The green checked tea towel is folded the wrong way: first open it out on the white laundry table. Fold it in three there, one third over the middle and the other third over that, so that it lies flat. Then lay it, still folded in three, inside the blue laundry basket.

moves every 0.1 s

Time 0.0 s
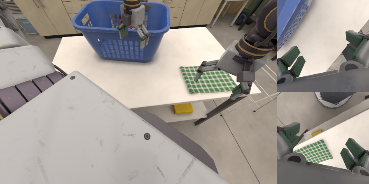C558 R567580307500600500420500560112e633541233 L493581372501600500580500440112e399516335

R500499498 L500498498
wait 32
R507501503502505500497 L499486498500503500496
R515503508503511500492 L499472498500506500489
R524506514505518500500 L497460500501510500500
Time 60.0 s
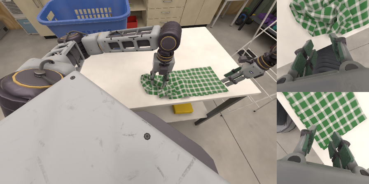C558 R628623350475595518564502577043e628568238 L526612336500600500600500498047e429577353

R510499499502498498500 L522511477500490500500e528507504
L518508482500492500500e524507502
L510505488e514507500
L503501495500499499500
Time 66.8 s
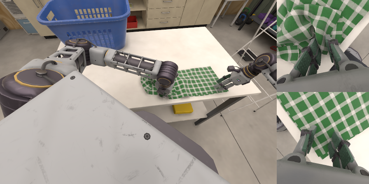C558 R626639352476595519562500578043e625574241 L536640336514597522585500448022e431583351

hold
hold
hold
hold
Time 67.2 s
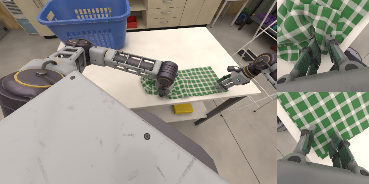C558 R626639352476595519562500578043e625574241 L536640336514597522585500448022e431583351

hold
hold
hold
hold
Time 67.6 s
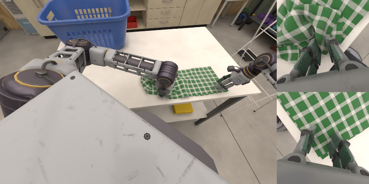C558 R626639352476595519562500578043e625574241 L536640336514597522585500448022e431583351

L500499499500500500490
L500499499500500500490
L500498499500500500490
L499498499500500500494
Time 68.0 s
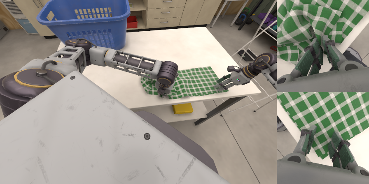C558 R626639352476595519562500578043e625574241 L536640336514597522585500448012e431583351

L499498499500500500494
hold
hold
L500499500
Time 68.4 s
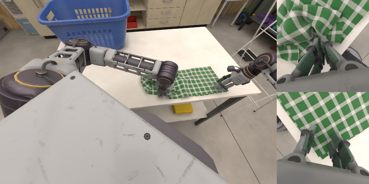C558 R626639352476595519562500578043e625574241 L536640336514597522585500448003e431583351

hold
hold
hold
hold
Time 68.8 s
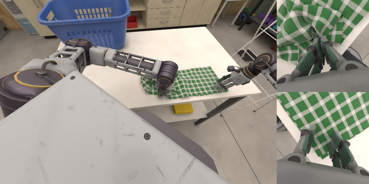C558 R626639352476595519562500578043e625574241 L536640337514597522585500448003e431583351

hold
hold
hold
hold
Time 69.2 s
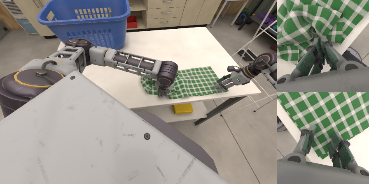C558 R626639352476595519562500578043e625574241 L536640337514597522585500448003e431583351

hold
hold
hold
hold
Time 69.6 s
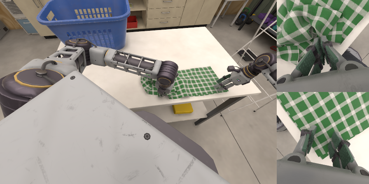C558 R626639352476595519562500578043e625574241 L536640337514597522585500448003e431583351

hold
hold
hold
hold
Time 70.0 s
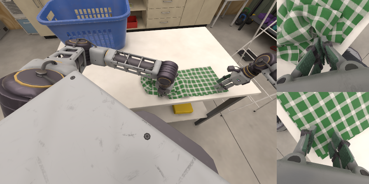C558 R626639352476595519562500578043e625574241 L536640337514597522585500448003e431583351

hold
hold
hold
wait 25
R499500499
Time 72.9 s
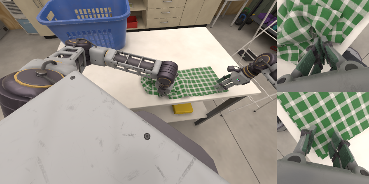C558 R626639352476595519562500578043e625574241 L536640337514597522585500448003e431583351

R499502499
R499504498
R500504498
R500504498
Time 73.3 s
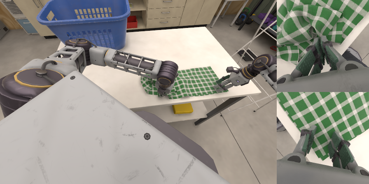C558 R626640352476595519562500578043e625575241 L536640337514597522585500448003e431583351

R499498499
hold
R500499499
hold
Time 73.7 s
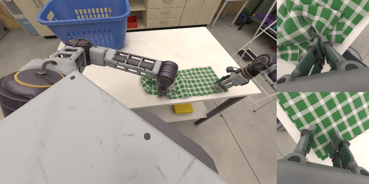C558 R626640352476595519562500578043e625575241 L536640337514597522585500448003e431583351

hold
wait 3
R500500499
R500501499
R500501498500500500490
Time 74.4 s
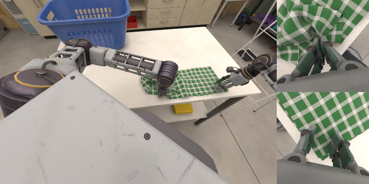C558 R626640352476595519562500578043e625575241 L536640337514597522585500448003e431583352

R499501498500500500490
R499501499500500500490
R498501499500500501490
R498501499500500501490
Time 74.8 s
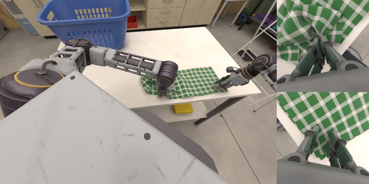C558 R626640352476595520562500578024e625575241 L536640337514597522585500448003e431583352

R499501499500500501490
R499501498500500500490
R499501498500500500492
R500501498500500500493
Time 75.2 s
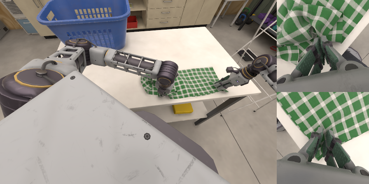C558 R626641352476595520562500578006e625575241 L536640337514597522585500448003e431583352

hold
R500500498500501500495
hold
hold
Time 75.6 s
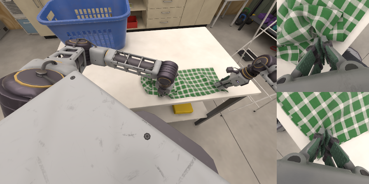C558 R626641352476595520563500578002e625575240 L536640337514597522585500448003e431583351

hold
R500498499 L500497499
R500492499e496493505 L500491499e501493500
R499484499e496485505 L500483499e501484500
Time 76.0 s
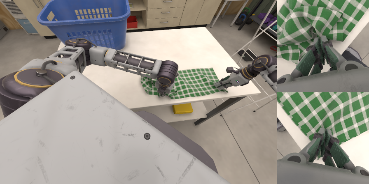C558 R626641352476595519563500578002e625576240 L536640336514597522585500448003e431584351

R499474499e497477505 L500475499e501476500
R499471498e498475504 L499471499e502475501
R500470498e498475504 L499471499e502476501
R499472499e498476505 L499472499e502477501
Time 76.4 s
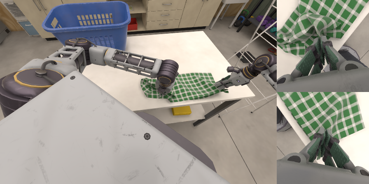C558 R626639352476595520563500578002e625576240 L536638337514597522585500448003e431584352

R499476499e497478505 L500477499e502479500
R499477499e497478505 L500478499e502479500
R499476498e497478505 L500477499e502478500
R499478498e496478505 L499478499e501477500
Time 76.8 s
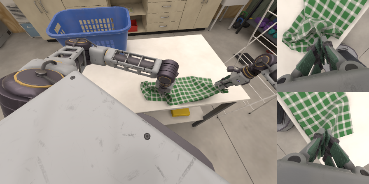C558 R626639352476595520563500578002e625574240 L536638336514597522585500448003e431583351

R500486498e495483506 L499485499e501482499
R500494499 Le501491500
hold
hold
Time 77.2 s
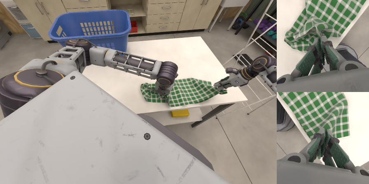C558 R626642352476595520563500578002e625576241 L536641336513597522585500448003e431583351

hold
hold
R499499498
R501508500
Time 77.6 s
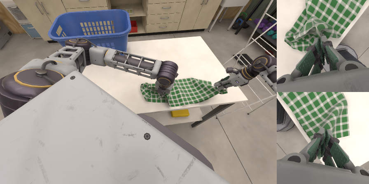C558 R626642352476595520563500578002e625575240 L536640337514597522585500448003e431583351

R503518502
R504526504
R505528504500500500500
R505528504
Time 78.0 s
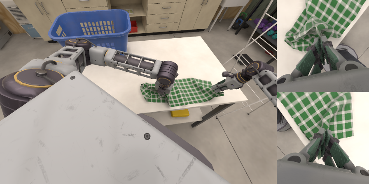C558 R629653354475595519563501578002e620579245 L536640336514597522585500448003e431583351

R505527504500500500510
R504526503500500499505
R503522503501500499526
R502513501
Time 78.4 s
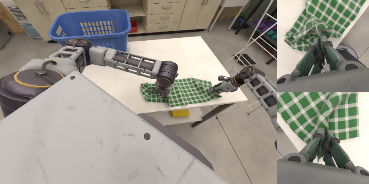C558 R631664356475595519563500578008e613582251 L536640336514597522585500448003e431583351

hold
hold
hold
hold
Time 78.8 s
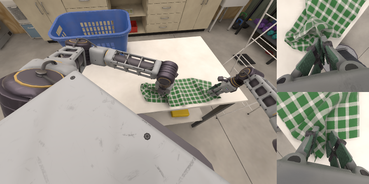C558 R631664356476595520563500578029e612583252 L536640336514597522585500448003e431583351

R499498498500500500515
R499493498
R498487499
R498478499
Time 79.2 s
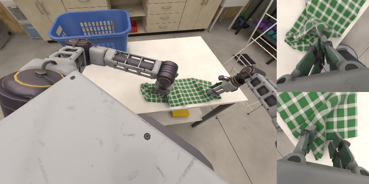C558 R631661356476595519563500578044e613582251 L536640336514597522585500448003e431583351

R497471500
R498469500
R498474500
R498485499
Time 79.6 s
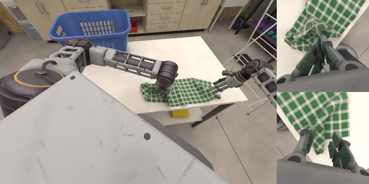C558 R630651357476595520563500578044e617578249 L536640336514597522585500448003e431583351

R499492499
hold
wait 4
R499498498
hold
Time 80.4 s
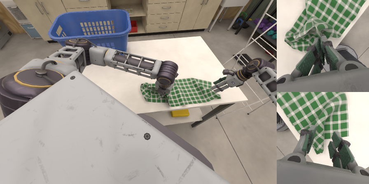C558 R630650357476595519563500578044e618578249 L536640336514597522585500448003e431583351

hold
R503500494503504501493
R507502490507509503482
R514505483512513506500
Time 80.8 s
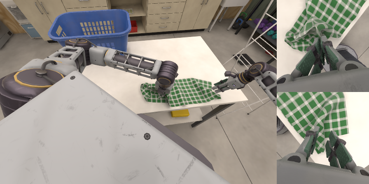C558 R632651354475593527569497573026e621579243 L536640336514597522585500448003e431583351

R517506480515516508487
R519506478516518510500
R517506479516518512489
R517506480516517513500
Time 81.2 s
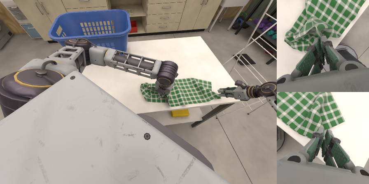C558 R639655347472580553585495552004e629587222 L536640337514597522585500448003e431583352

R515507482515515512493
R510510490511511510500
R504515500507507507500
R497516508
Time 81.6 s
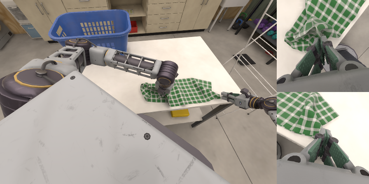C558 R643660345471567568592501539000e628594212 L536640337514597522585500448003e431583352

R494514510
R496507507
hold
hold
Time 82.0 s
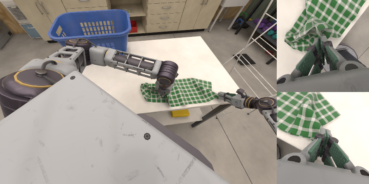C558 R642663347471567568592500539000e626596215 L536640337514597522585500448003e431583351

R499497498501500500500
R499498499
hold
hold
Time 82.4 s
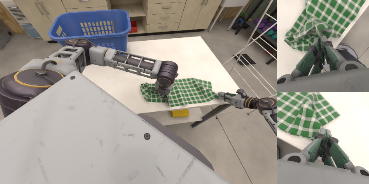C558 R642663347471567568592500539000e625597215 L536640337514597522585500448003e431583352

R499499499
R499501499
R499503499
R499503499
